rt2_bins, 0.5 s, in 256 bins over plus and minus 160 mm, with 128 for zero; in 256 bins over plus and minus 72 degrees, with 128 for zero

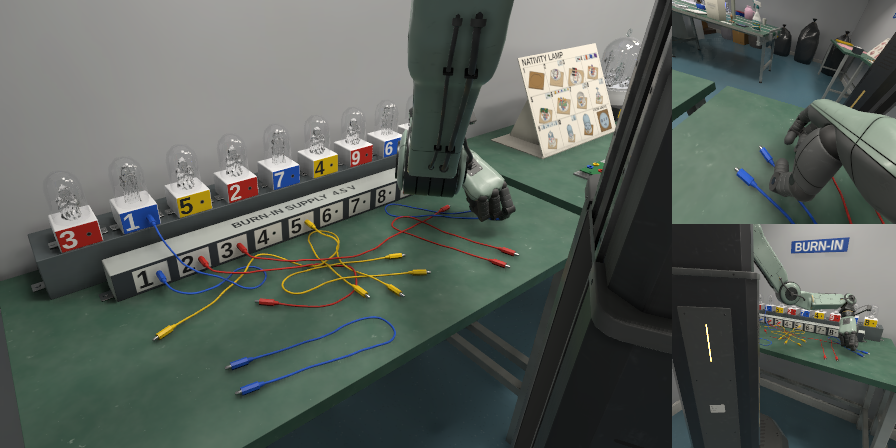R 57 -574 27, -22 -28 -93, -79 62 0, 15, tips 22 32 129, 23 81 130, 8 52 89, -13 48 80. Base. Camera 9 427 554, 34 -79 -51, -92 -39 0

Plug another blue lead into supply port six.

0 118 114 105 128 128 122 224 128 129 128 128 128 128 128 128 128 128 128 128 128 128 128
